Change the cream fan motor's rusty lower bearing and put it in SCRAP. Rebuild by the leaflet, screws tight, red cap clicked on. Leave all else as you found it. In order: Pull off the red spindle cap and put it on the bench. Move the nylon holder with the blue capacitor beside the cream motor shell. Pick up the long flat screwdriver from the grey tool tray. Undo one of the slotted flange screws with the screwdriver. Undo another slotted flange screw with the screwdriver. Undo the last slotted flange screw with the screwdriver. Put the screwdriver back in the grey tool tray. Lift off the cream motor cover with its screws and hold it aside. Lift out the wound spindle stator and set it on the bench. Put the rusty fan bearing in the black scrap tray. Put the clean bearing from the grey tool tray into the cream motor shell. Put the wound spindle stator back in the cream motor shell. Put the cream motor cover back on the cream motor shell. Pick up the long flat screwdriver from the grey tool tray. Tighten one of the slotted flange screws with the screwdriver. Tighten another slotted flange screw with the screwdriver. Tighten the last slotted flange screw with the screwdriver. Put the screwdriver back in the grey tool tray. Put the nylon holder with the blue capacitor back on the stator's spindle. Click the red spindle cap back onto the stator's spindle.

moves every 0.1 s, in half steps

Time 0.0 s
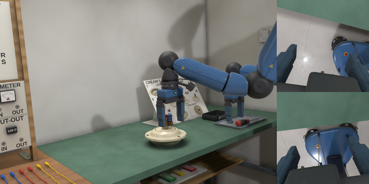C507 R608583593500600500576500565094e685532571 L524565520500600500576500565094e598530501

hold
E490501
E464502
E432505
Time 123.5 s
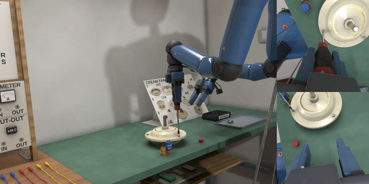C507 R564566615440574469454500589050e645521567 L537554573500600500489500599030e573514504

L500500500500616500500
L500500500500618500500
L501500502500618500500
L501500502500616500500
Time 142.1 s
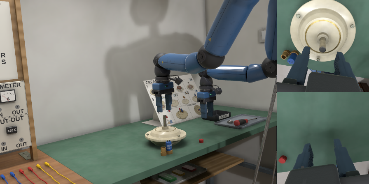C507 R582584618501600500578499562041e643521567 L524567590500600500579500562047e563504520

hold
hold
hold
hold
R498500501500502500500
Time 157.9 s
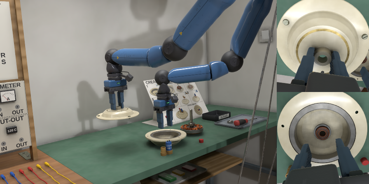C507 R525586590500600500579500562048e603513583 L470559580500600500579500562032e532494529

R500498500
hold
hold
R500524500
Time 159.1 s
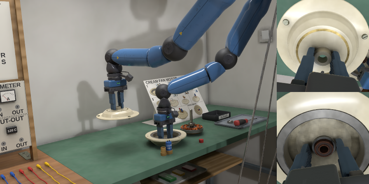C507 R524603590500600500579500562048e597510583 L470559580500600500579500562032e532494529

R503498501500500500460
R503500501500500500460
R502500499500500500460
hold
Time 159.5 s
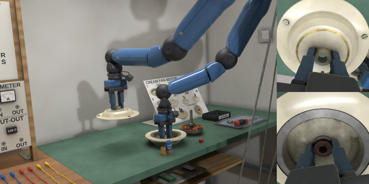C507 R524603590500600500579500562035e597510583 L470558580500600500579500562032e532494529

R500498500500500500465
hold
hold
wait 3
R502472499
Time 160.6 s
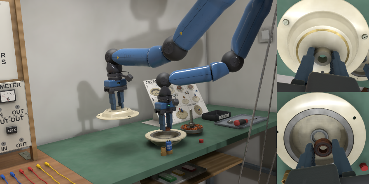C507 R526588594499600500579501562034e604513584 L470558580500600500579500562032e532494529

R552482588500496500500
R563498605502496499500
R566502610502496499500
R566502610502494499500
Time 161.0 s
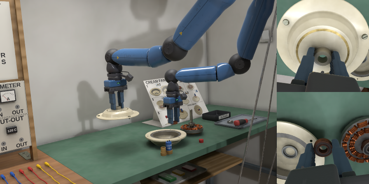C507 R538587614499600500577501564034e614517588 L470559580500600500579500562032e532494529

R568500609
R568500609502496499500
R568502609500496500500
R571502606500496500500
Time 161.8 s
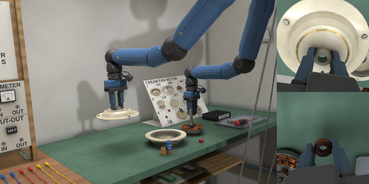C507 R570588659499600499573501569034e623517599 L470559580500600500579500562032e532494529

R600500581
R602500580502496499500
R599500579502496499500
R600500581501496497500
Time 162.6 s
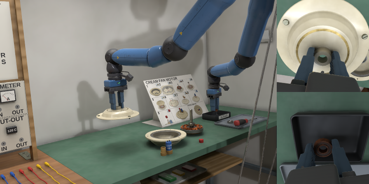C507 R613593693499600500568501573034e631512617 L470558580500600500579500562032e532494529

R518558512
R501552502
R500534500
R500514500
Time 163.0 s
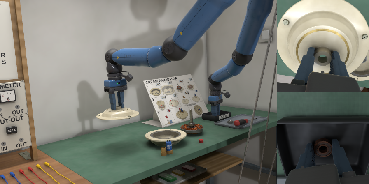C507 R614603694500600500568500574034e630509624 L470559580500600500579500562032e532494529

hold
hold
hold
hold
R501500497500500500514
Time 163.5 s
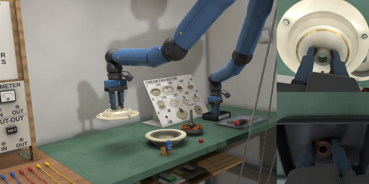C507 R614603694500600500568500574034e630509624 L470558580500600500579500562032e532494529

hold
hold
hold
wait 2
R501496502
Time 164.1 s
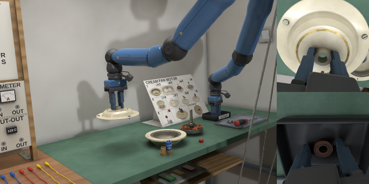C507 R614603694500600500568500574048e630509624 L470558580500600500579500562032e532494529

R500476500
R502452496
R508442476
R515440450
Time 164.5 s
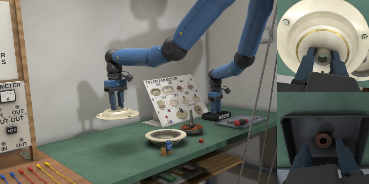C507 R614595692500600500568500574048e632512617 L470559580500600500579500562032e532494529

R523460418
R528482396
R530494388
R529496393
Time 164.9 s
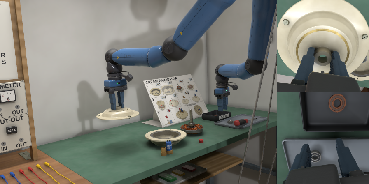C507 R619589672500600501568500574048e637520594 L470558580500600500579500562032e532494529

R523498414
R518500439
R510500467
R504500488
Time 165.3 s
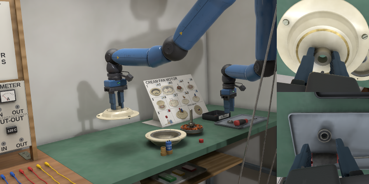C507 R623588658500600501568500574048e640521580 L470558580500600500579500562032e532494529

hold
hold
hold
hold
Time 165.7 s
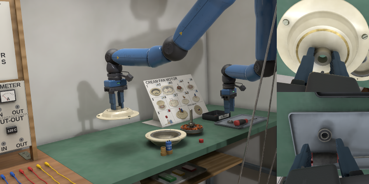C507 R623588658500600500568500574048e640521580 L470559580500600500579500562032e532494529

R503520501
R507542503
R507548503498500501500
R504546502
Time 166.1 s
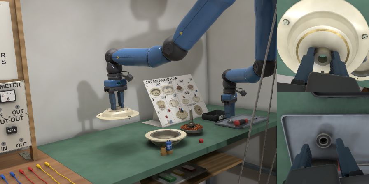C507 R624596658500600500568501573048e640521582 L470558580500600500579500562032e532494529

R503542501
R503536498
R501518497
hold
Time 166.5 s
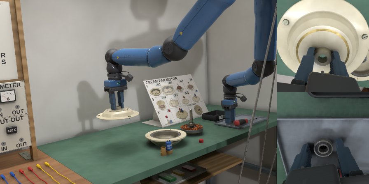C507 R624603658500600499568501574048e640521584 L470559580500600500579500562032e532494529

R500498500
R502500499500500500460
R503500501500500500460
R503500501500500500460
R500500500500500500460
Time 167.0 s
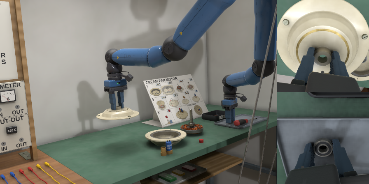C507 R624603658500600499568501574034e640521584 L470559580500600500579500562032e532494529

R500498500500500500490
R500498500500500500490
R500498500500500500490
R502500499
R502500499
hold
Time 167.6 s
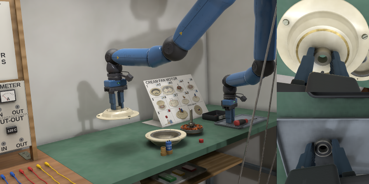C507 R624603658500600499568501574034e640521584 L470558580500600500579500562032e532494529

hold
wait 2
R498474497
R491450489
R466450462500502500500
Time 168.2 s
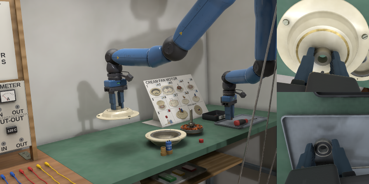C507 R623598658500600500568500574034e640521581 L470559580500600500579500562032e532494529

R438462433500504500500
R422470417500504500500
R420474413501504502500
R419476412499504503500
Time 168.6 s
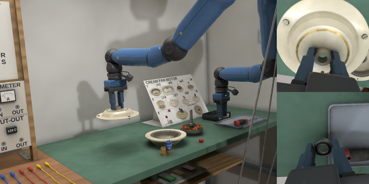C507 R605590639500600501570499571034e645521571 L470559580500600500579500562032e532494529

R419478415498504501500
R419478415498504501500
R417478416497504502500
R411482422497506502500
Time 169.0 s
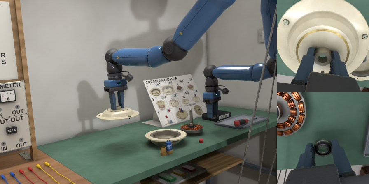C507 R587585621500600500572499569034e650520571 L470558580500600500579500562032e532494529

R405486426498506501500
R399492432498504501500
R394496440498504501500
R391500446498504501500
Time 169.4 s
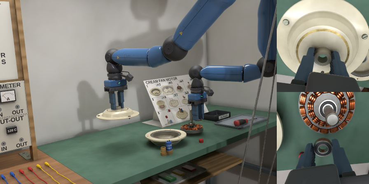C507 R565584607501600500575499566034e642521579 L470558580500600500579500562032e532494529

R389504450499504503500
R388504451499506503500
R389504453498506501500
R391502454498504501500
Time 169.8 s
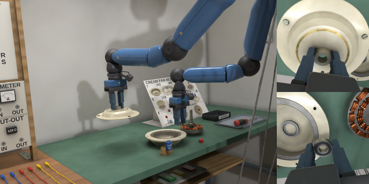C507 R541585597500600500577500563034e622519583 L470558580500600500579500562032e532494529

R397502455498504501500
R417502463
R443500475501502502500
R472498487
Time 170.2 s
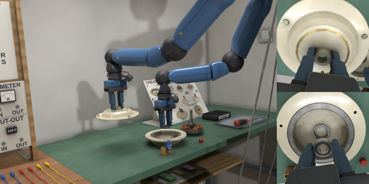C507 R526586590500600500578500562034e604513583 L470559580500600500579500562032e532494529

hold
R502498499
hold
hold
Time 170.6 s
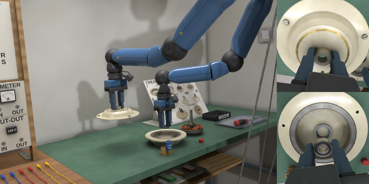C507 R525586590500600500579500562034e603513582 L470558580500600500579500562032e532494529

hold
R500520500
R502542499
R503554501
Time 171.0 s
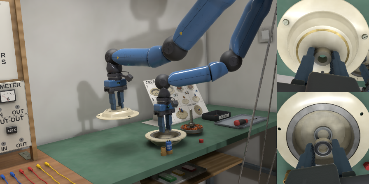C507 R524592590500600500579500562034e602512583 L470559580500600500579500562032e532494529

R502554499498500501500
R502542499
R502526499
R502518499
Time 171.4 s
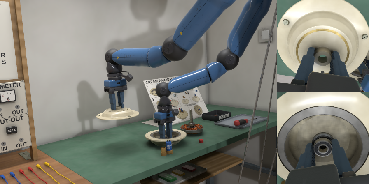C507 R525601590500600500579500562034e598511583 L470559580500600500579500562032e532494529

R502516499
R502510499
hold
hold
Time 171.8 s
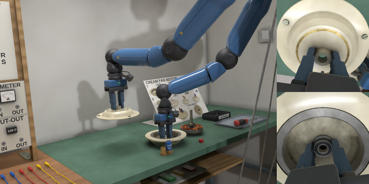C507 R525602590499600500579501562034e597510583 L471558580500600500579500562032e532494529

hold
R500498500
hold
hold
hold
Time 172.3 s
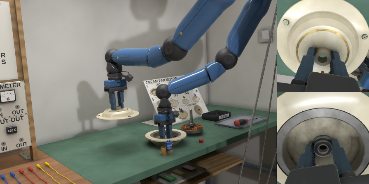C507 R525603590500600500579500562034e597510583 L470559580500600500579500562032e532494529

R499498498501500502512
hold
hold
R502498499
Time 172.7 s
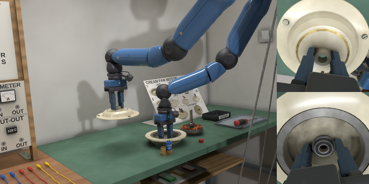C507 R524602590499600500579501562046e597510583 L470558580500600500579500562032e532494529

R502488499499500498500
R503464498
R510438505500500500494
R527420520
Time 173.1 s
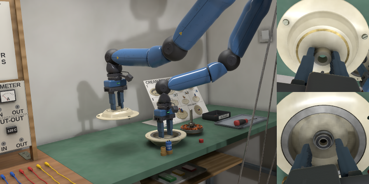C507 R525595590500600500579500562046e601512583 L470559580500600500579500562032e532494529

R547410539
R564414554
R576424565
R584436572
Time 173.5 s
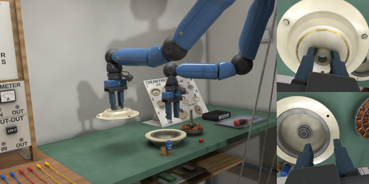C507 R535578599499600500579501562040e616518584 L470558580500600500579500562032e532494529

R587452575
R590472577
R586484573
R569492558
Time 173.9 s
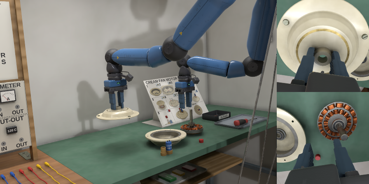C507 R554569616499600499579501562040e629520585 L470559580500600500579500562032e532494529

R547496539
R524500518
hold
hold
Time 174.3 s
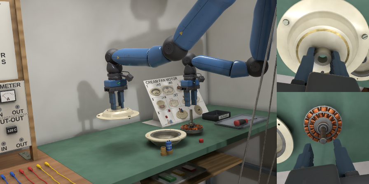C507 R562569623500600500579501562040e632521584 L470558580500600500579500562032e532494529

hold
hold
R501524502
R501548502
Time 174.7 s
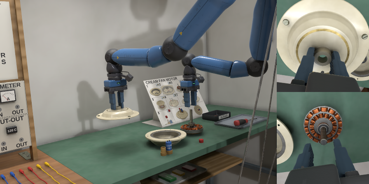C507 R562569623500600500579500562040e632520584 L470559580500600500579500562032e532494529

R503554501
R502550499
R502548499
R502540499
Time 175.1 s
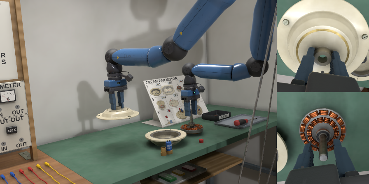C507 R562581623500600500579500562040e632521584 L470559580500600500579500562032e532494529

R502522499
hold
R500500500
R500500500500500500460
hold
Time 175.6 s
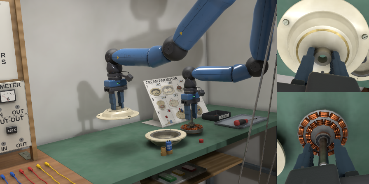C507 R562586623500600500579500562040e632521584 L470558580500600500579500562032e532494529

hold
hold
hold
R502498499
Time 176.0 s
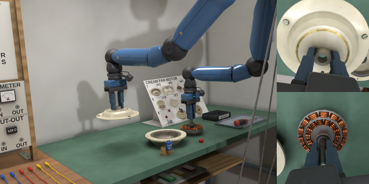C507 R562586623500600500579500562015e632521584 L470559580500600500579500562032e532494529

hold
hold
R500472500
R497448495
R473432480
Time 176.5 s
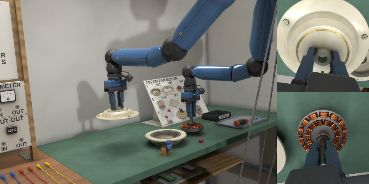C507 R562582623501600499579500562015e632521584 L470559580500600500579500562032e532495529

R451426458
R433438441
R423456433
R418470429
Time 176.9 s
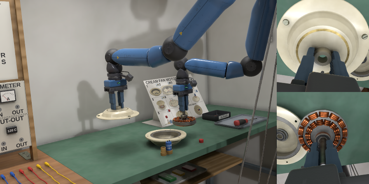C507 R549572611501600500579500562015e624519585 L470558580500600500579500562032e532494529

R418476429
R418482429
R422484431
R436486441
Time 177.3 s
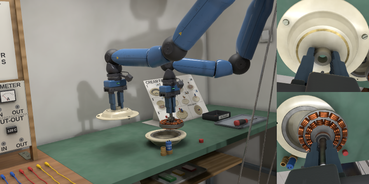C507 R531571596501600500579500562015e610516584 L470559580500600500579500562032e532494529

R455486456
R475486476
hold
hold
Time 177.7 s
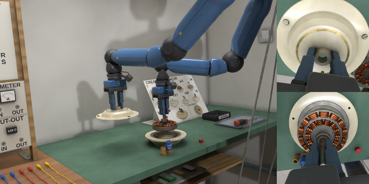C507 R524571590500600500579500562015e604513583 L470559580500600500579500562032e532494529

hold
hold
hold
hold
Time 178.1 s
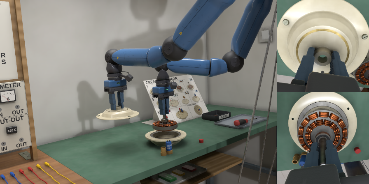C507 R524570590500600500579500562015e604514583 L470559580500600500579500562032e532494529

R503488498
hold
hold
hold
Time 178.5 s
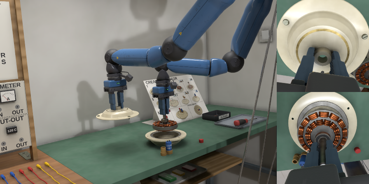C507 R524570590500600500579500562015e604514583 L470559580500600500579500562032e532494529

R503506498
R503524498
R503532498
R501528497
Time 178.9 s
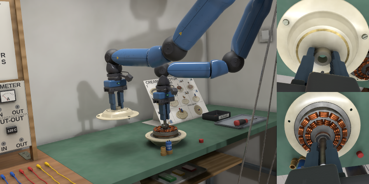C507 R525578590500600500579500562015e604514583 L470559580500600500579500562032e532494529

R502522499
R503516498
R503512498
R503508498
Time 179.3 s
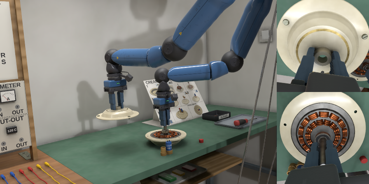C507 R525584590500600500579500562015e604513583 L470559580500600500579500562032e532494529

R503500498
hold
hold
hold
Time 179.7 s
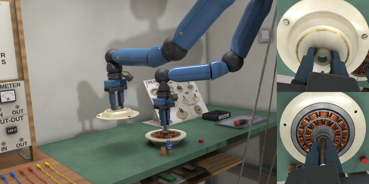C507 R525584590500600500579500562015e603513583 L470559580500600500579500562032e532494529

R500490500
hold
hold
R502490499
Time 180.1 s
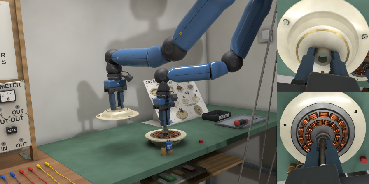C507 R524584590500600500579500562015e603513583 L470559580500600500579500562032e532494529

R503488498
hold
hold
hold
R502498499500500500525
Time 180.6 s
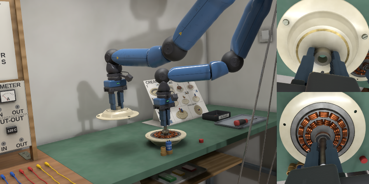C507 R525584590500600500579500562015e604513583 L470559580500600500579500562032e532494529

hold
hold
hold
hold
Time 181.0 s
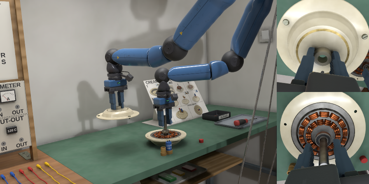C507 R525583590500600500579500562039e603513583 L470558580500600500579500562032e532494529

hold
R503496501
R503482501
R502464499
